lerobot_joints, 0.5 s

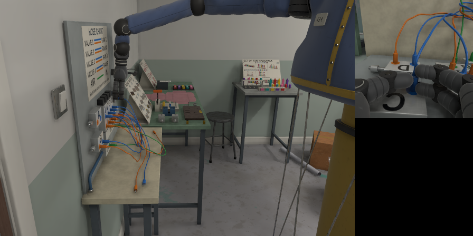R joints 97 60 -114 77 -67 3 29, 837 -659 241, 9 -2 -100, 18 98 -1, 2, tips 0 -13 159, 15 11 160, -15 13 161. Torso joints 910. Base. Camera 870 772 606, -22 -92 -32, -97 23 1
{"j1.pos": 96.6, "j2.pos": 59.6, "j3.pos": -114.2, "j4.pos": 77.4, "j5.pos": -67.5, "j6.pos": 3.1, "j7.pos": 29.2, "grip.pos": 1, "thumb_x.pos": 0.0, "thumb_y.pos": -12.5, "thumb_z.pos": 159.1, "index_x.pos": 15.2, "index_y.pos": 10.6, "index_z.pos": 160.5, "middle_x.pos": -15.2, "middle_y.pos": 13.4, "middle_z.pos": 161.0, "t1.pos": 909.6, "forward.pos": 0.0, "left.pos": 0.0, "turn_left.pos": 0.0}

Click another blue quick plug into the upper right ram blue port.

{"j1.pos": 96.8, "j2.pos": 59.9, "j3.pos": -114.0, "j4.pos": 78.1, "j5.pos": -67.8, "j6.pos": 2.9, "j7.pos": 29.5, "grip.pos": 3, "thumb_x.pos": 0.0, "thumb_y.pos": -17.6, "thumb_z.pos": 159.2, "index_x.pos": 15.2, "index_y.pos": 16.6, "index_z.pos": 160.5, "middle_x.pos": -15.2, "middle_y.pos": 16.3, "middle_z.pos": 160.1, "t1.pos": 909.7, "forward.pos": -0.1, "left.pos": 0.0, "turn_left.pos": 0.0}
